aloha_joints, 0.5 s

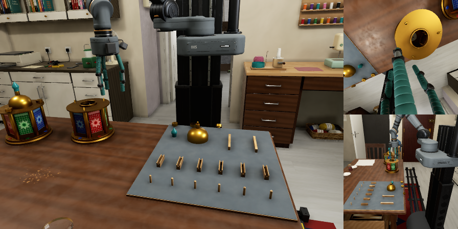R joints 89 -51 36 120 -8 27 -53, 318 -356 194, 0 -1 -100, 16 -99 1, 77. Torso joints 858. Base. Camera 1176 -21 430, -92 -10 -37, -9 100 -4
[1.547, -0.889, 0.624, 2.103, -0.131, 0.476, -0.925, 0.60, 0.858, 0.000, 0.000, 0.000]

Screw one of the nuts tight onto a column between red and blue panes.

[1.358, -0.697, 0.574, 2.298, -0.081, 0.325, -1.038, 0.61, 0.858, 0.000, 0.000, 0.000]
